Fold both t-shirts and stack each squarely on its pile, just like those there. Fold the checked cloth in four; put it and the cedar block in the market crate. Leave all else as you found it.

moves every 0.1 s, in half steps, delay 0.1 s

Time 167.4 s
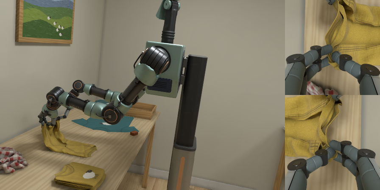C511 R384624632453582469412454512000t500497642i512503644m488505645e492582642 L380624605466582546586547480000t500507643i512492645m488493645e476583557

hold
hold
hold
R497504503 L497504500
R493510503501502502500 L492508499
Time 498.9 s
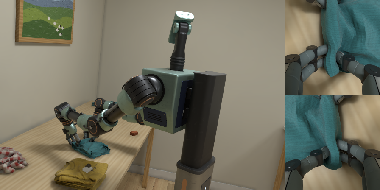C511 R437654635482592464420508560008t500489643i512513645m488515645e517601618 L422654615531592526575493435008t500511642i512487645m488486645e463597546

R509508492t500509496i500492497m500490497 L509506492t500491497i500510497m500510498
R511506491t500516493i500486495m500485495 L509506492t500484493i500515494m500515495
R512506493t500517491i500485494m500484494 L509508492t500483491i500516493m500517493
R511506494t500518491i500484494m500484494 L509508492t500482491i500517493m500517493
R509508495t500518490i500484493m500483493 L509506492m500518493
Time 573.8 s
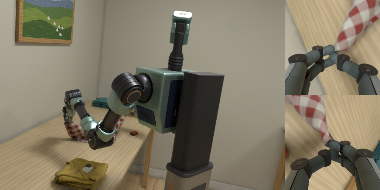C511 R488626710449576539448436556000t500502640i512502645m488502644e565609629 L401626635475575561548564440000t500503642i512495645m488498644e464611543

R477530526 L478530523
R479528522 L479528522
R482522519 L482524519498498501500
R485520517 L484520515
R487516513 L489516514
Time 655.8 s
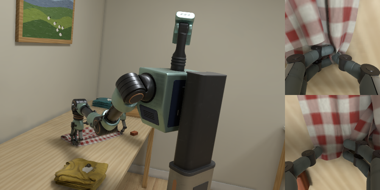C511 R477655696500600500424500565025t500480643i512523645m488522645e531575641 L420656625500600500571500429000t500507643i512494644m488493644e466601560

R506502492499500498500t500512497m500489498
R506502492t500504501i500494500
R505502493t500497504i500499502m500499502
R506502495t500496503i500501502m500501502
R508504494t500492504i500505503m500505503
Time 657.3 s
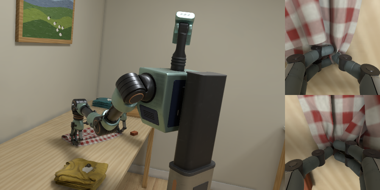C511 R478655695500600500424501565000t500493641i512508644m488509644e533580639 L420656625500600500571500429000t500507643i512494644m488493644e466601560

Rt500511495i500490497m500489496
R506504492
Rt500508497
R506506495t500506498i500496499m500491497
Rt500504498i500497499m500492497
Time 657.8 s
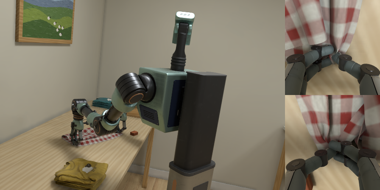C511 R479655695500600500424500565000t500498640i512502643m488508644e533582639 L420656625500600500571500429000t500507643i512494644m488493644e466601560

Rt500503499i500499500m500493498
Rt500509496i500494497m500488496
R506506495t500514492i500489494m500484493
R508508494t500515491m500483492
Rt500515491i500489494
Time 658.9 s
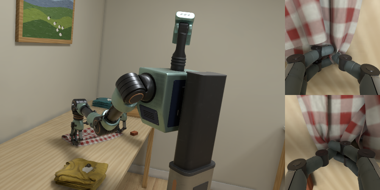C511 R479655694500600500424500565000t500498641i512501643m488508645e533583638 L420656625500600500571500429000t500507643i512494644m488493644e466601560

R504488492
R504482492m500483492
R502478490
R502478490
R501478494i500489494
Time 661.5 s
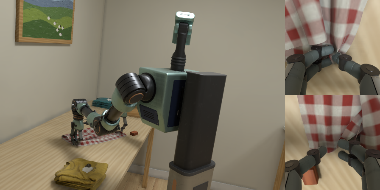C511 R478648691500600500424500565021t500480646i512518647m488518647e534588635 L420656625500600499571500429000t500507643i512494644m488493644e466601560

Rt500492500i500508500m500508500
R501494494500498500500t500497500i500503500m500503500
R499496496t500494500i500507500m500507500
R499496496
hold
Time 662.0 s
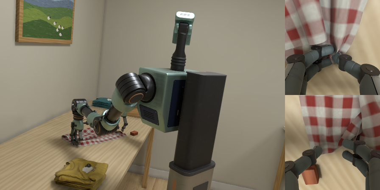C511 R478647691500600500423500564038t500472646i512527647m488527647e534589634 L420656625500600500571500429000t500507643i512494644m488493644e466601560

hold
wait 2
R503500495t500501500i500499500m500499500
R506500492t500503500i500496500m500496500
R511502488t500505499i500497499m500496499
R514504486i500497500m500496500
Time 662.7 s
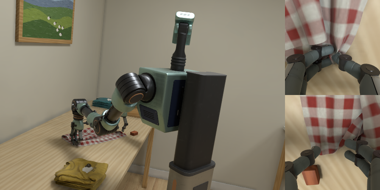C511 R479647690500600500423500564040t500471646i512528647m488528647e535590633 L420656625500600499571500429000t500507643i512494644m488493644e466601560

R514508486t500505499i500497499m500496499
R513508487501502502500t500509497i500493498m500493498
R511510488t500501500i500498500m500499500
R508510491t500505499i500495499m500495499
R503512495t500499502i500500501m500499501
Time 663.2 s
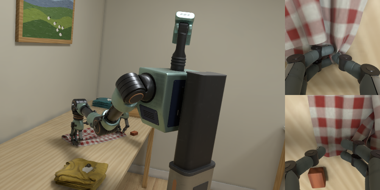C511 R482650687499600500424499565026t500479644i512522646m488522646e538596629 L420656625500600500571500429000t500507643i512494644m488493644e466601560

R502512496t500500501m500500501
R502514496t500509498i500493499m500493499
R500512497t500500501i500498500m500498500
R502512499t500504499i500497499m500496499
R502508499t500494501i500503501m500503501
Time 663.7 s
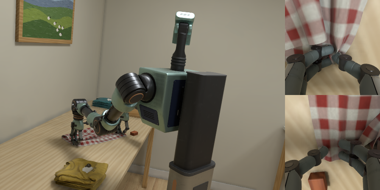C511 R482653686499600500424499565017t500483645i512518646m488517646e538597629 L420656625500600500571500429000t500507643i512494644m488493644e466601560

R500504500
Rt500493501i500505501m500506501
R496498501
R496498501t500496500i500504500m500505500
R497498503t500497500i500503500m500504500
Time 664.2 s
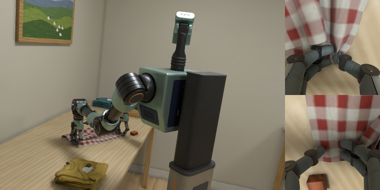C511 R482655687499600500424499565028t500477645i512522646m488521647e538596629 L420656625500600500571500429000t500507643i512494644m488493644e466601560

R497498503t500496500i500504500m500504500
R497496503t500496500i500504500m500504500
R496498501t500496500i500504500m500504500
R496498501m500503500
hold
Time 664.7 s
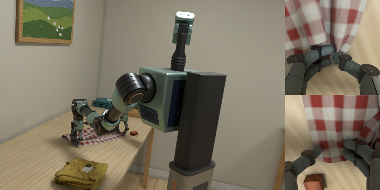C511 R481655688499600500424499565040t500471645i512528646m488528647e537594631 L420656625500600500571500429000t500507643i512494644m488493644e466601560

hold
hold
R500496500
R500492500t500501500i500499500m500499500
R498492501500500497500
R497494503
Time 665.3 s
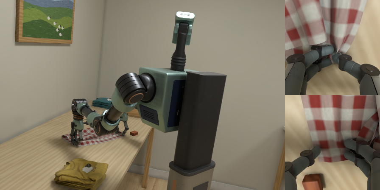C511 R480654688499600500424499565041t500470645i512529646m488528647e537594631 L420656625500600500571500429000t500507643i512494644m488493644e466601560

R494498502
R497502503
R498502501
R500504500
hold
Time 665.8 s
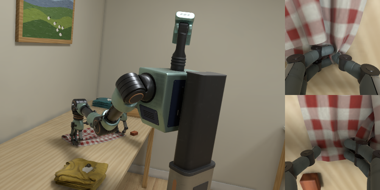C511 R479654689501600500424500565040t500471645i512528646m488528647e535591633 L420656625500600499571500429000t500507643i512494644m488493644e466601560

hold
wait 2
R500500497
R500504497
R500506497
R502508496
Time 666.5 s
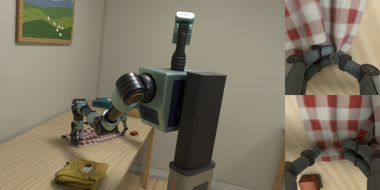C511 R479655689500600501424500565039t500471645i512527646m488527646e535591633 L420656625500600500571500429000t500507643i512494644m488493644e466601560

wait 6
Rt500503500i500499500m500499500
R503506497t500508498i500494499m500494499
Rt500513497i500490498m500490498
Rt500512497i500490498m500490498
R502504496t500510497i500491498m500491498
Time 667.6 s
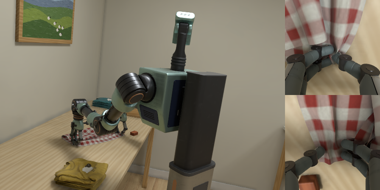C511 R479655689500600501424500565023t500480643i512521645m488520645e535590633 L420656625500600500571500429000t500507643i512494644m488493644e466601560

R502504496t500504500i500495500m500496500
R500504497500498500500t500500501i500499501m500499501
R503504497t500497502m500501502
Rt500497502i500502502
R503506497t500497502m500502502
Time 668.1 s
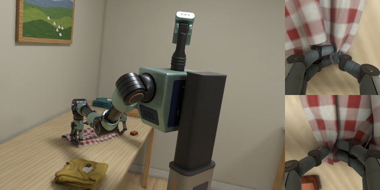C511 R479655689500600501423499564012t500485643i512515644m488515644e535590633 L420656625500600500571500429000t500507643i512494644m488493644e466601560

Rt500497502m500503502
Rt500495502i500505502m500505502
Rt500493502i500507502m500507502
Rt500492502m500508502
Rt500492502i500507502m500508502
R503508497t500492502i500507501m500508501
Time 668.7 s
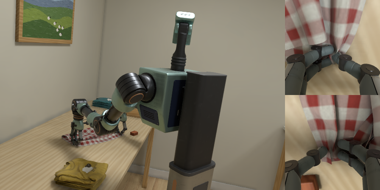C511 R479655690500600501423499564019t500481644i512518646m488518646e535590633 L420656625500600500571500429000t500507643i512494644m488493644e466601560

R503506497t500493502i500507501m500507501
Rt500493502i500506501m500506501
Rt500500501i500499500m500499500
Rt500506498i500494499m500494499
Rt500512496i500489497m500490497
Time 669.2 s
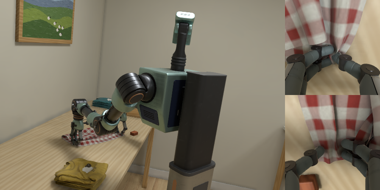C511 R478655690500600501423500564027t500478645i512522646m488522646e535590633 L420656625500600500571500429000t500507643i512494644m488493644e466601560

R502506496t500514495i500489497m500489497
Rt500512495i500490497m500490497
Rt500506498i500494499m500494499
R502502499t500500501i500498501m500498501
R502504499t500497503i500501502m500501502
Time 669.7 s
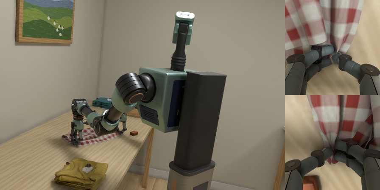C511 R479656689500600501423500564001t500492640i512510643m488510643e535590633 L420656625500600500571500429000t500507643i512494644m488493644e466601560

Rt500496503i500502502m500502502
Ri500503502m500503502
Rt500497502
Rt500495502i500505502m500505502
R502508499t500494504i500506503m500505503
Rt500493504i500506503m500506503
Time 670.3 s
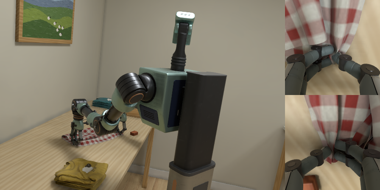C511 R478655690500600501423499564004t500489643i512510644m488511644e535590633 L420656625500600500571500429000t500507643i512494644m488493644e466601560

R503508497t500497502i500503502m500503502
R503508497t500503499i500497499m500497499
Rt500509497i500492498m500493498
R503506497t500512495i500490497m500490497
Rt500516492i500487495m500487495
Ri500488495
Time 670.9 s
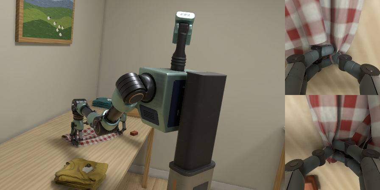C511 R478655690500600501423499564000t500493642i512508644m488508644e534589633 L420656625500600500571500429000t500507643i512494644m488493644e466601560

Rt500517491i500485494m500486494
R503506497t500518490i500485493
Ri500484493m500486494
hold
Rm500486493
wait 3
R502500496500500500500 L502498499
R503492495501500502500 L502490499500500500500
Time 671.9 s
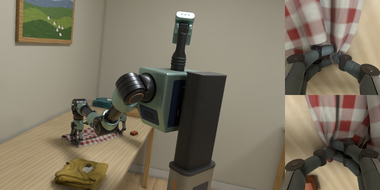C511 R478655690500600501423499564000t500494642i512507644m488506644e535590633 L420656625500600500571500429000t500507643i512494644m488493644e466601560

R503480495 L502478499501500502500t500481489
R505468493503502503500 L502468496504500502500
R505456493504502505500 L503458495505502503500m500514493
R508450491505500506500 L501450494507502505500
R507442489505500509500 L502442496508502506500
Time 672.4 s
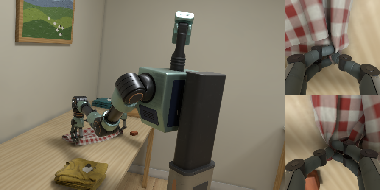C511 R479649689497600503424496565000t500494642i512507645m488506644e537595630 L420649625498600502570503429000t500506643i512494644m488493644e468603560

R508436488506500511500 L501438494512502506500
R510432487507502512500 L501434494515502506500
R510434484511502514500 L499432493518502506500
R510432481513502516500 L501430494521504506500
R513432481512502518500 L501432492522504508500
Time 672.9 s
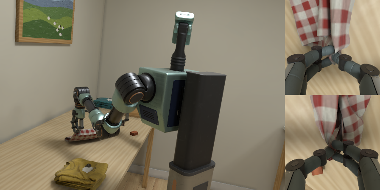C511 R480634687487599510425484564000t500494642i512507645m488506644e540601625 L420634624493599514569515429000t500506643i512494644m488493644e470605558

R513432481512502518500 L501432492523504510500
R512434483512502518500 L502432493523506510500
R512432483514502520500 L501432494523506512500
R512432483514502520500 L499432493521508514500
R512430483513502523500 L501430494520508515500
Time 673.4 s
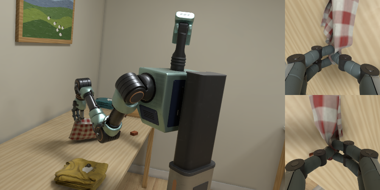C511 R483615682469592523432462562000t500494642i512507645m488506644e543607619 L419615623485592536562537431000t500506643i512494644m488493644e471608554

R510432484512502521500 L502432493518508516500
R511432486514502520500 L502432493518508516500
R511434486514500520500 L501434494517508517500i500514493
R510432484512500521500 L501432494515508519500
R509430485512502521500 L501430494514506517500
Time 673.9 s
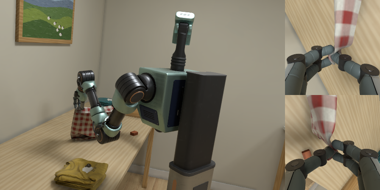C511 R485597679453582534441443557000t500494642i512507645m488506644e545609617 L419597622475582552550556434000t500506643i512494644m488493644e471608554

R508432488512502518500 L502430496514504514500
R507432489512502518500 L502430496514502514500
R507430489511502517500 L502432496514502514500
R508430491513502516500 L502432496516500513500
R506430492513502516500 L502430496516498510500
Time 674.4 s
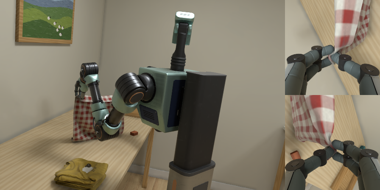C511 R486581676443570542452429552000t500494642i512507645m488506644e543608617 L419581622468572561541569440000t500506643i512494644m488493644e469605557

R504436492511502514500m500485493 L502434496515498509500
R505442493510502512500 L502440496513498507500
R503448495509502511500t500518489 L502448496513498507500
R503456495508500509500i500484492 L503456497511498507500
R502462496506500508500 L503464497508498506500
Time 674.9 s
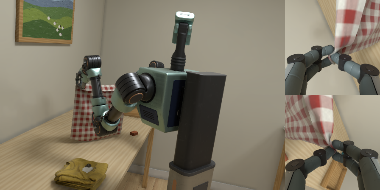C511 R487565675436558550462420545000t500494642i512507645m488506644e539604619 L419565621461561569536579451000t500506643i512494644m488493644e467601560

R503472497 L502472499505498503500
R503480497501500504500 L502480499504498502500
R502490499503500503500 L500490497
R502496499 L500494497501500502500
hold
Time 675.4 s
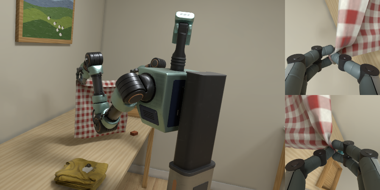C511 R487559675433554552466416542000t500494642i512507645m488506644e538602621 L419559621459556571534582455000t500506643i512494644m488493644e466599562

hold
hold
hold
hold
hold
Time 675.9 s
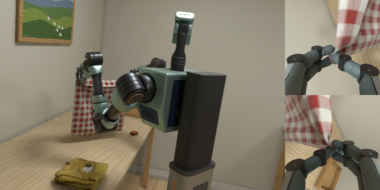C511 R487559675433554552466416542000t500494642i512507645m488506644e538602621 L419558621459556572534583455000t500506643i512494644m488493644e466599562

hold
hold
hold
hold
hold
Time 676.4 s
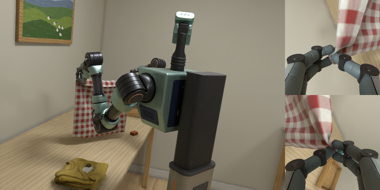C511 R487559675433554552466416542000t500494642i512507645m488506644e538602621 L419559621459556572534583455000t500506643i512494644m488493644e466599562

L503498497
hold
hold
L502498499
hold
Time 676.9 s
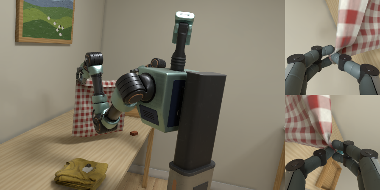C511 R487559675433554552466416542000t500494642i512507645m488506644e538602621 L419559621459556572534583455000t500506643i512494644m488493644e466599562

hold
hold
hold
hold
hold
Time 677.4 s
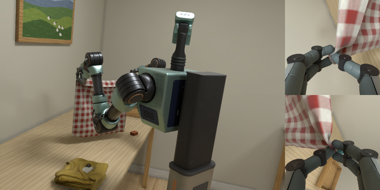C511 R487559675433554552466416542000t500494642i512507645m488506644e538602621 L419559621459556572534583455000t500506643i512494644m488493644e466599562

hold
hold
hold
hold
hold
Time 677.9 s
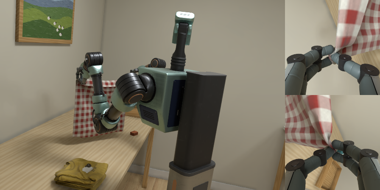C511 R487559675433554552466416542000t500494642i512507645m488506644e538602621 L419559621459556572534583455000t500506643i512494644m488493644e466599562

hold
hold
hold
hold
hold
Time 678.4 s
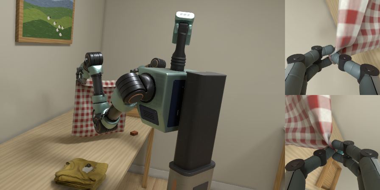C511 R487559675433554552466416542000t500494642i512507645m488506644e538602621 L419559621459556572534583455000t500506643i512494644m488493644e466599562

hold
hold
hold
hold
hold
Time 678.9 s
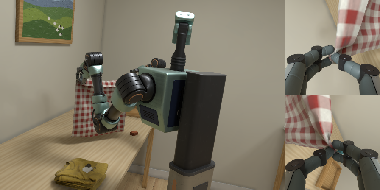C511 R487559675433554552466416542000t500494642i512507645m488506644e538602621 L419559621459556572534583455000t500506643i512494644m488493644e466599562

hold
R503500497 L503502497
R503504497497502500500 L502506496499498498500
R503510497 L503510495496498498500
R503514497497502497500 L503514495496498498500
